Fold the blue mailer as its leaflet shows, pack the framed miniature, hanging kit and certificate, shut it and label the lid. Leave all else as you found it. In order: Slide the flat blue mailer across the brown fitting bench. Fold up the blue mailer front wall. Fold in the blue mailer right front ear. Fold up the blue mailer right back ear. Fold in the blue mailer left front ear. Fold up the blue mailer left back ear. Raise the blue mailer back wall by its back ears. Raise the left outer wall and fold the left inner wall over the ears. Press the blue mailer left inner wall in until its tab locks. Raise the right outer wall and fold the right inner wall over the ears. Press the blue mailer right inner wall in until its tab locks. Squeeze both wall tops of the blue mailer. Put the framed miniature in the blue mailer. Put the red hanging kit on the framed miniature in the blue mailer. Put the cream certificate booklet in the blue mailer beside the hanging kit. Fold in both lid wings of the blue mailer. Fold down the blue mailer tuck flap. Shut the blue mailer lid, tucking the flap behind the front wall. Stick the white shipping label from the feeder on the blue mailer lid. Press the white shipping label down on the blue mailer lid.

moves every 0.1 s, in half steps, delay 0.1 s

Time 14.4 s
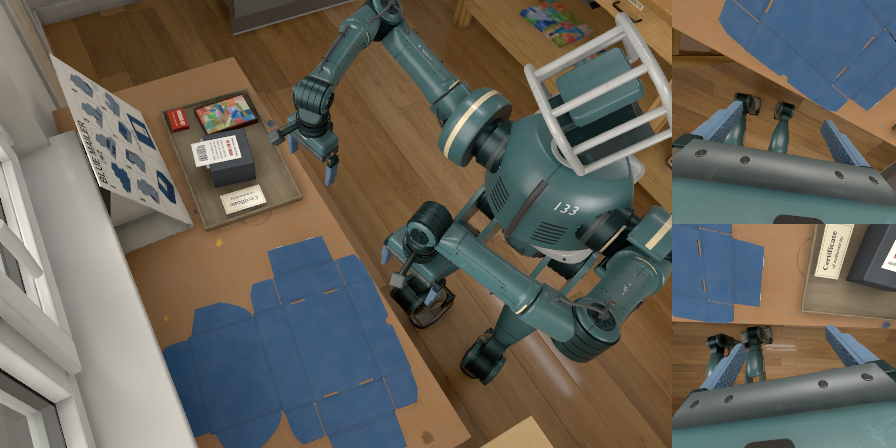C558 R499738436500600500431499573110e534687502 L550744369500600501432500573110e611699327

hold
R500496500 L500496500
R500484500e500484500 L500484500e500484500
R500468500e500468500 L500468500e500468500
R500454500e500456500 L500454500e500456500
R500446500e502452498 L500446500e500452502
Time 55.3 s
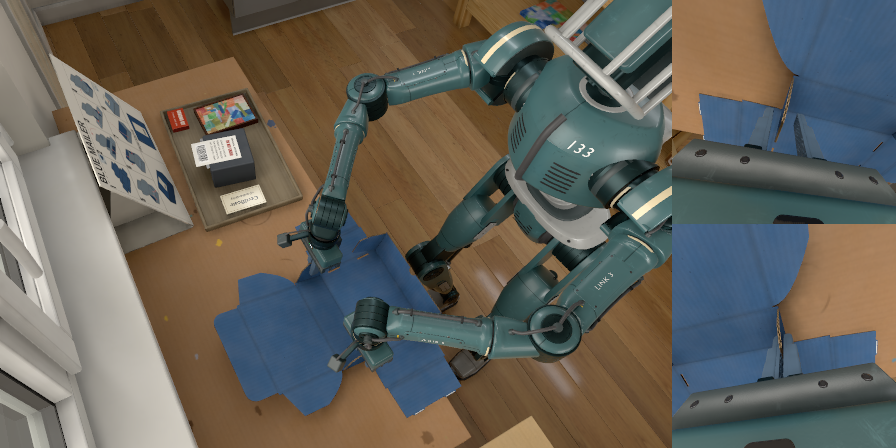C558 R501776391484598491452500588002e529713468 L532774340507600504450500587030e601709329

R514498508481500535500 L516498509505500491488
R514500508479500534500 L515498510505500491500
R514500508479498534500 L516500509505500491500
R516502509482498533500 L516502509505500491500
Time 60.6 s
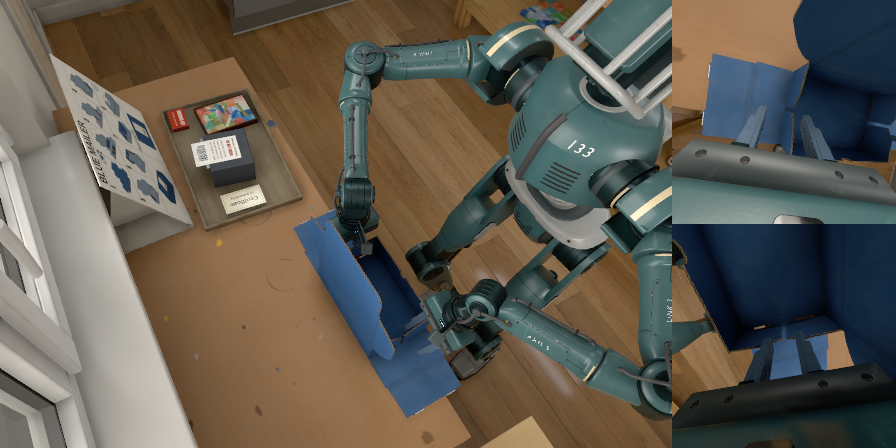C558 R522772402500600499413500451032e526700476 L557767347458591499455481587048e641707305

L564512432556512489500
L562516436556512489500
L559524441553512490500
L551548453537508495500
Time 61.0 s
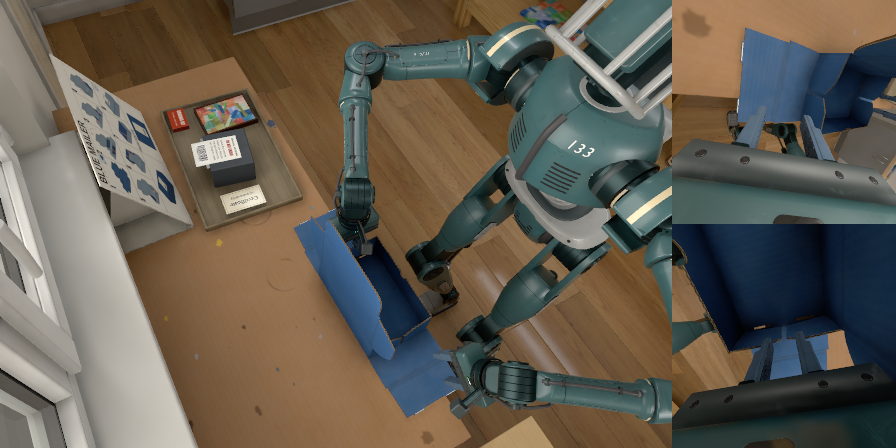C558 R522772402500600499413500451032e526700476 L572770332467584543460446574048e662706303

L540568469
L524554486503502499500
L509522496
hold
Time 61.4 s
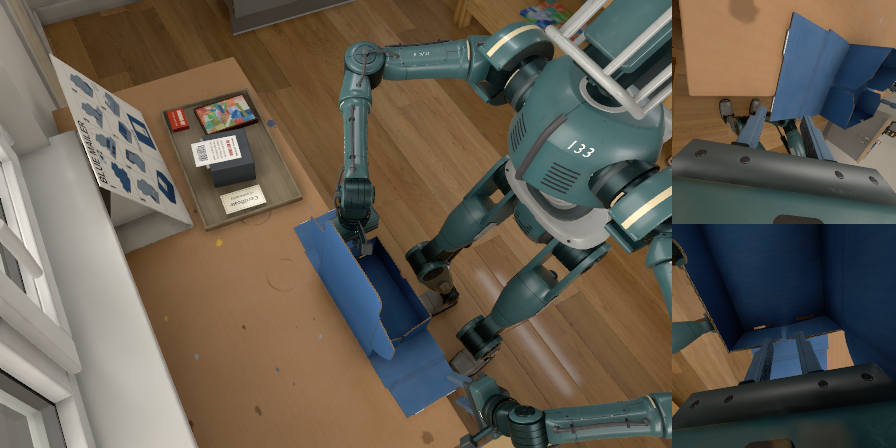C558 R522772402500600499413500451032e526700476 L580780326470579553461438569048e666710304

hold
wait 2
L496502498
hold
hold
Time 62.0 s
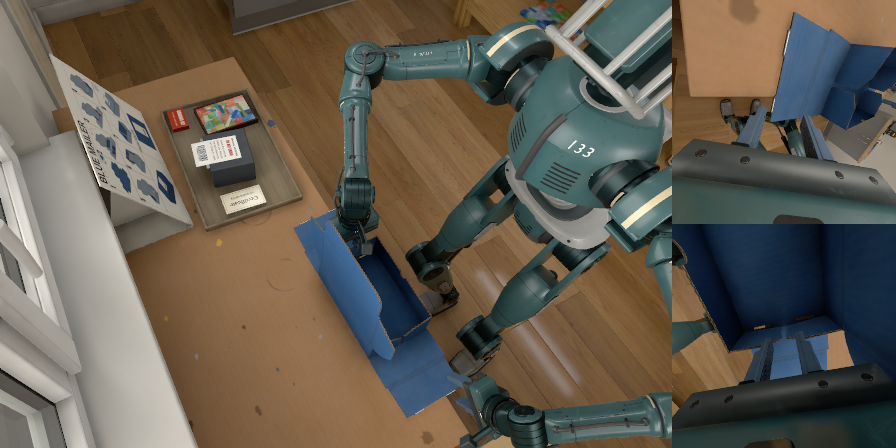C558 R522772402500600499413500451032e526700476 L580780326470579553461439569048e665710304

hold
L492516511
L486532522e481510501
L485542528e478514502
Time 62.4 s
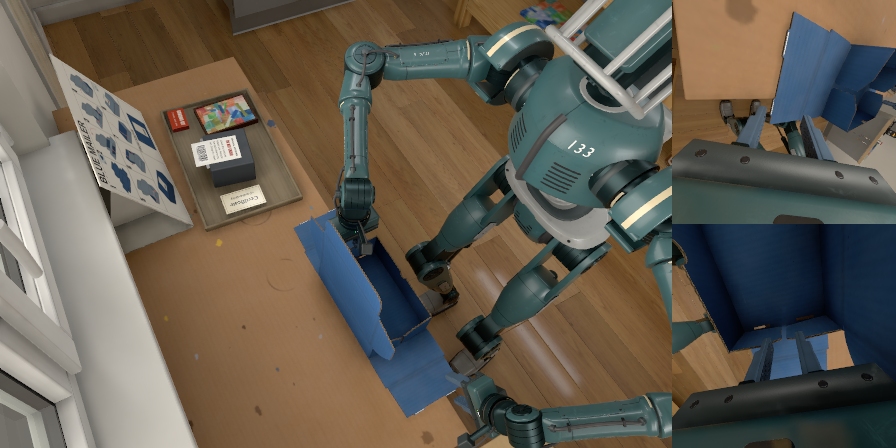C558 R522772402500600499413500451032e526700476 L578782327470579553461439569048e665710304

L484538525e478514502
L488520518
L492496510
L494468506
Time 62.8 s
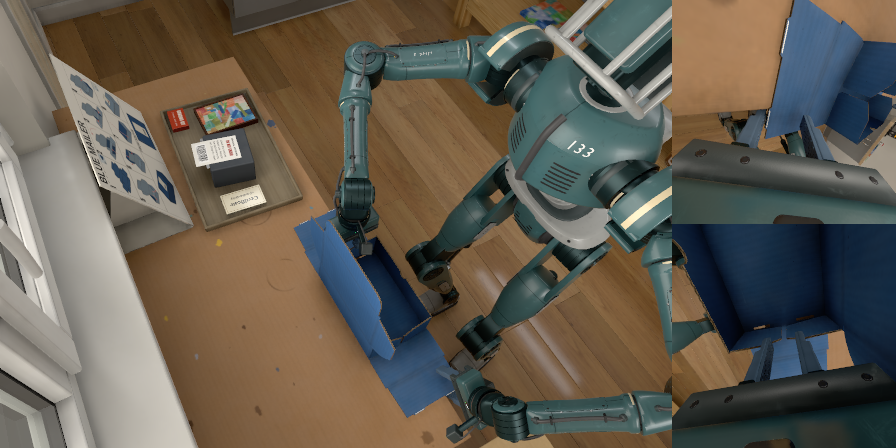C558 R522772402500600500413500451032e526700476 L576788332470579553461439569048e660713305

L493448508498500499500
L489440512495500497500
L482440515493500496500
L474446515494500494500
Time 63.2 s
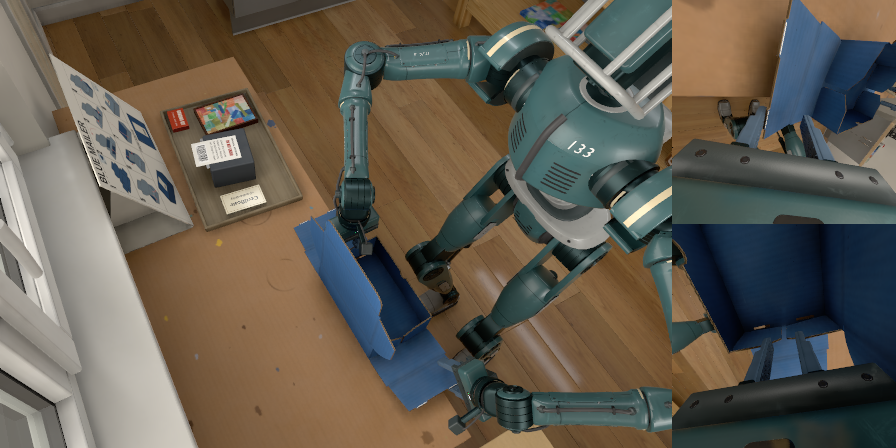C558 R522772402500600500413500451032e526700476 L575778333471581551460441570048e662710304

L466450516494500494500
L462454520491500495500
L460454524491500495500
L460460528491500495500
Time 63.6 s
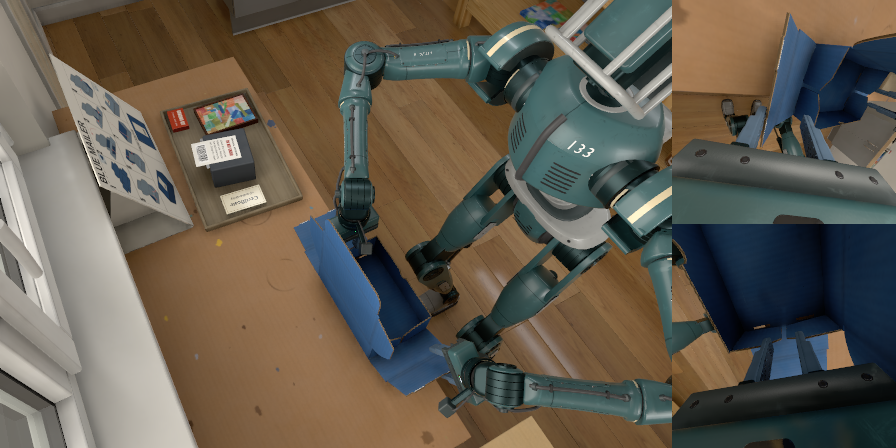C558 R522772403500600500413500451032e526700476 L568767337474585546458447574048e656707303

L456466531491500495500e451486503
L456474535493500496500e445482504
L455478537495500497500e443488508
L457482541495500497500
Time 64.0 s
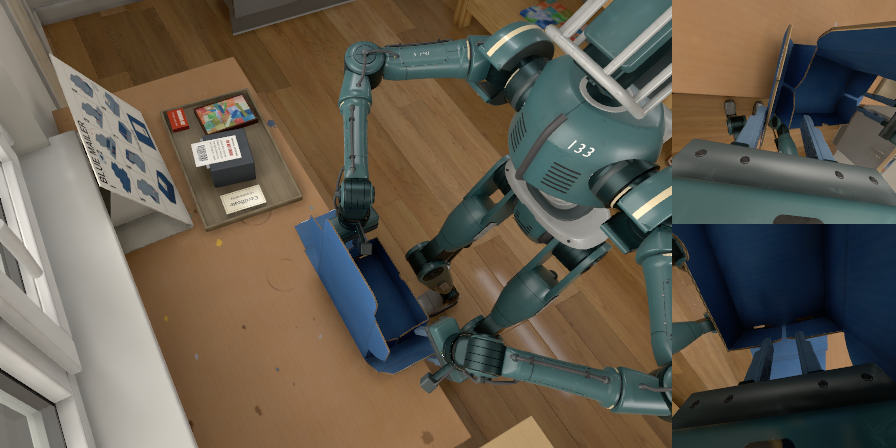C558 R521772402500600499413499451032e526700476 L560760344477588541456453577048e646703304

L458486543495500497500
L460494549495500497500
L462500550495500497500
L468506546495500497500
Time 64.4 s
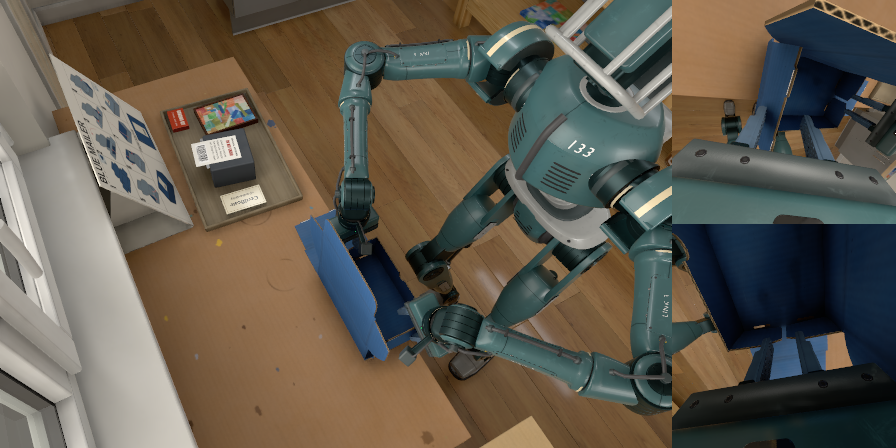C558 R521772402500600499413499451032e526700476 L551758353479590537455457579048e634703307

L474510540496500498500
L479518534496500498500
L481526531495500497500
L485536524493500496500e468504517
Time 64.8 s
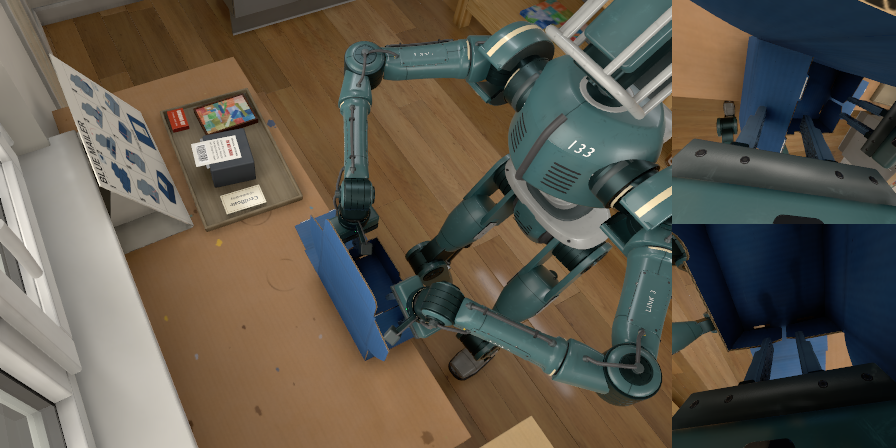C558 R521772402500600500413499451032e526700476 L546760361481592534454461580048e625703310

L490540515491500495486e474506515
L495528504491500495500e484500509
L498514499493500496476
L500506496489500494500
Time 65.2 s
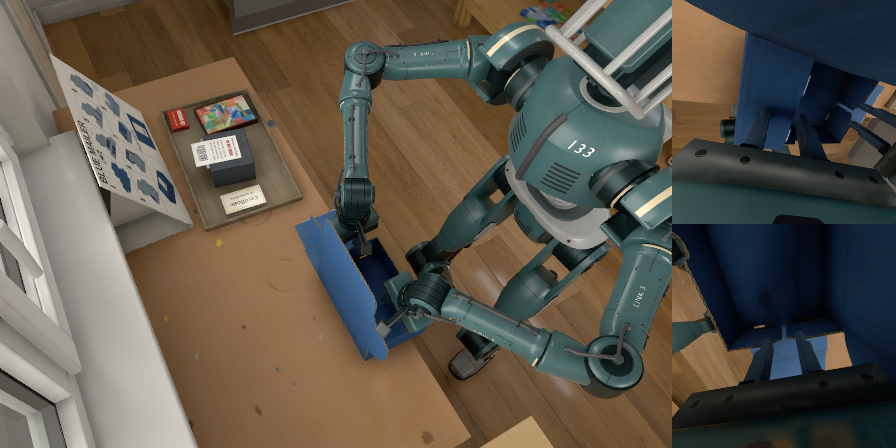C558 R521772402500600500413499451032e526700476 L545766363484595527453468582031e619704313

L504508493484500491482
L507510488476500485500
L507510488475500484500
L506506489481500489500
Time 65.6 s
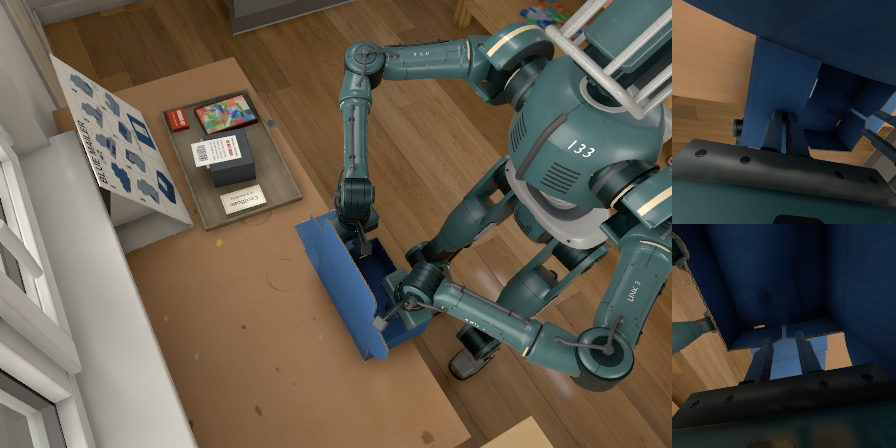C558 R521772402500600499413499451032e526700476 L546767362492599515451483586008e615701316

hold
hold
L500504500501500498500
hold
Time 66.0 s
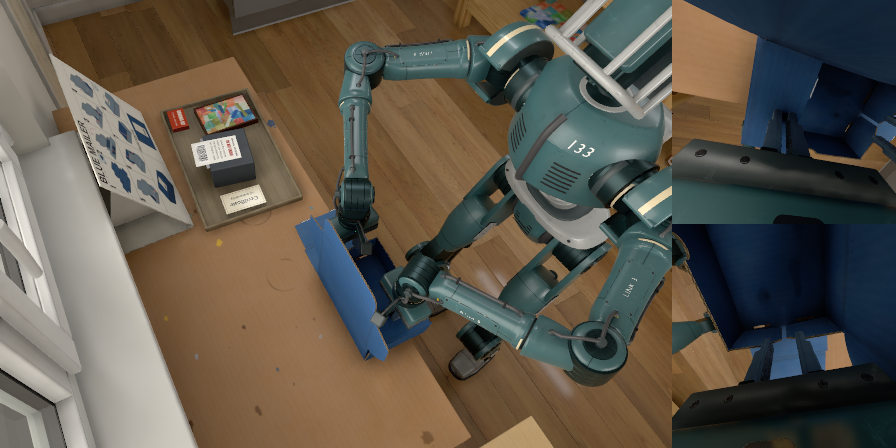C558 R521772402500600499413499451032e526700476 L546767361495599509451490586008e612700317

hold
L500502491496502498514
L502502480493502496527
L502500476491504495500
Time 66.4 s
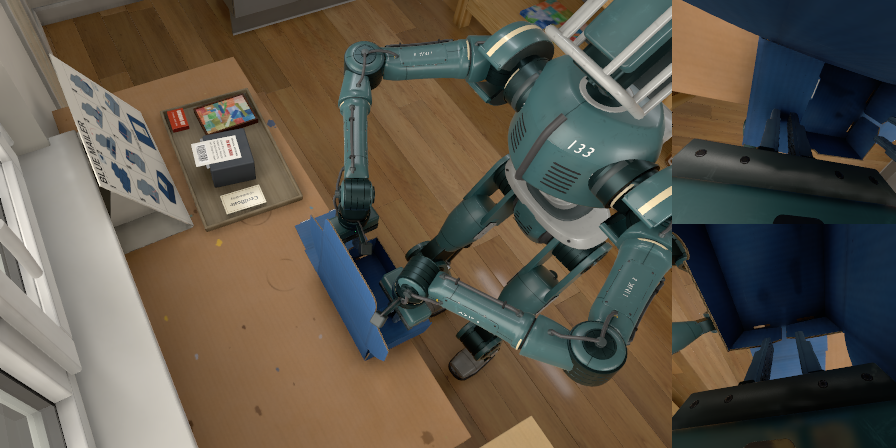C558 R521772402500600499413499451032e526700476 L547767360496600507451492587016e612700317

L502502476493504496527
L502502476493504496500
L500502475491502495522
L500502479493502496500
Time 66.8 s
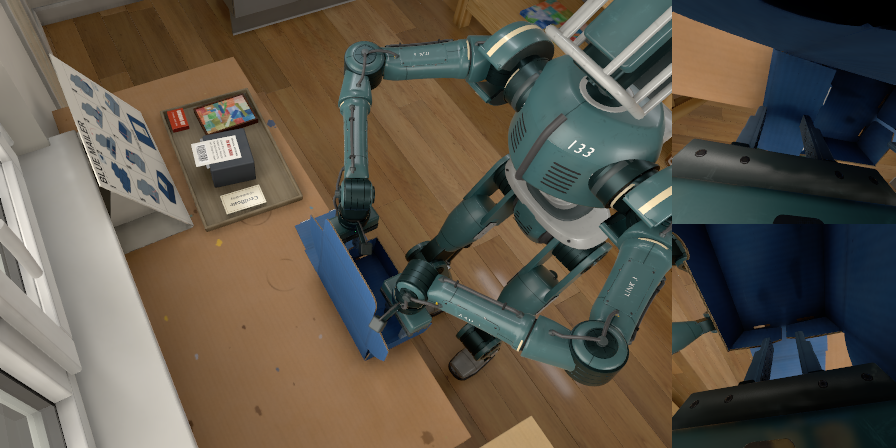C558 R521772402500600499413499451032e526700476 L548767355499600502454497589052e612699317

L501504485500502500513
L505508487514500508500
L503514490528500515500
L502520496540500519500e561532467
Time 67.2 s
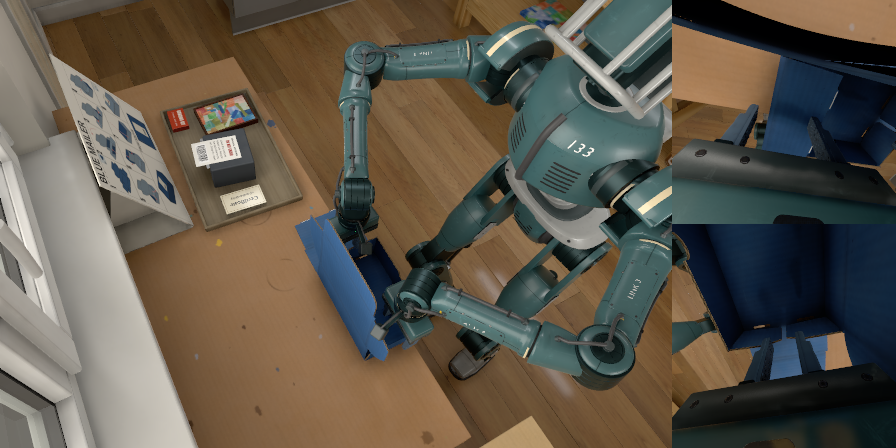C558 R521772402500600499413499451032e526700476 L548768352496600507454492589070e615699316

L498522504543500521487e558532473
L496516507532500517500
L493510508516500509477
L492510511500500500500
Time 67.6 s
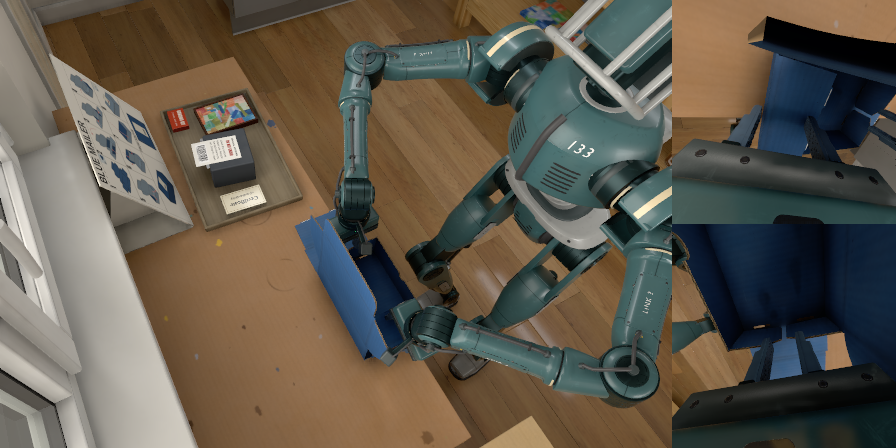C558 R521772402500600499413499451032e526700476 L548771352484594531457465583060e626706310

L492514511488500493492
L496520507475500487500
L499526502465500481500
L499530502463500480500
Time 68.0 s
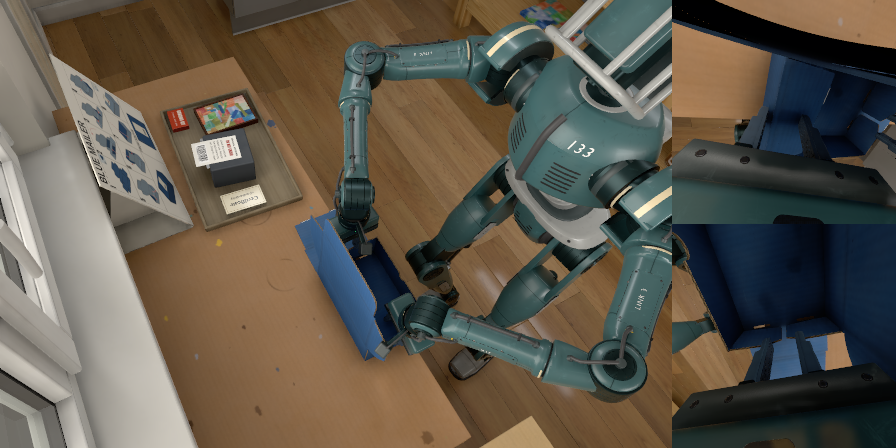C558 R521772402500600499413499451032e526700476 L547774354489597522456476586043e622705312

L497530501466500484500
L498532499475500487500
L499532497486498492495
L503534495
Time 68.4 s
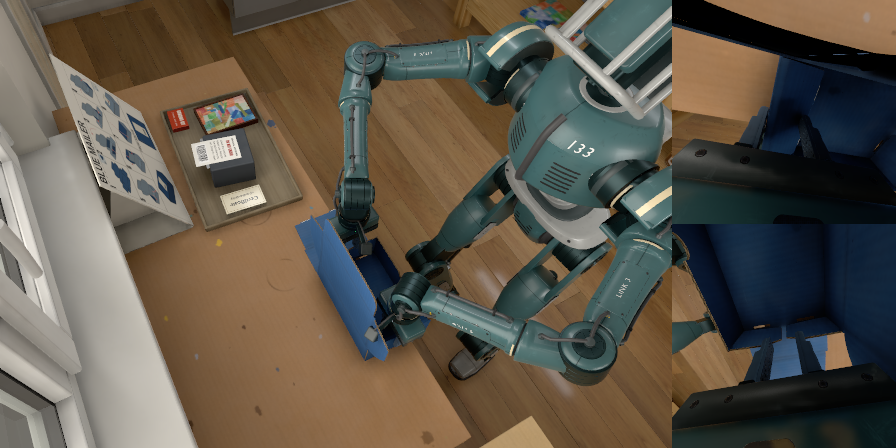C558 R521772402500600499413499451032e526700476 L547779354500600501454499589044e611704319

L503532495498500499493
L502530496
L499522497500500500497
L499512497
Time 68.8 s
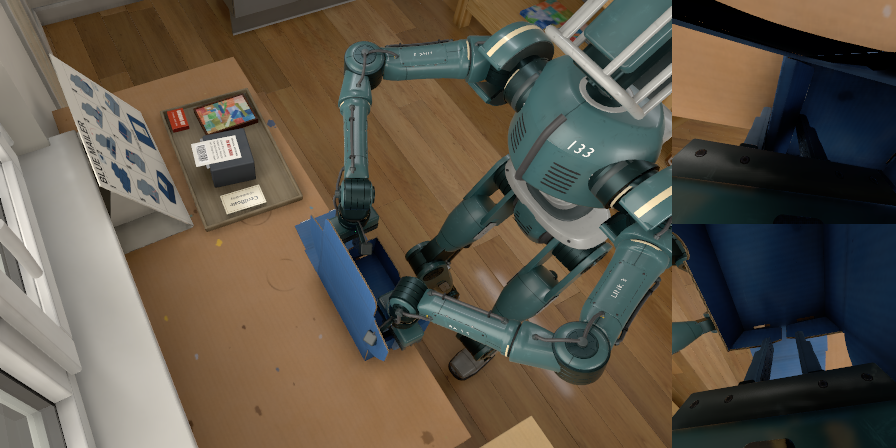C558 R521772402500600499413499451032e526700476 L548784353500600500454500589036e610706320

L498508499500500500490
L500504496
L501502494500500500490
L503502490500500500490
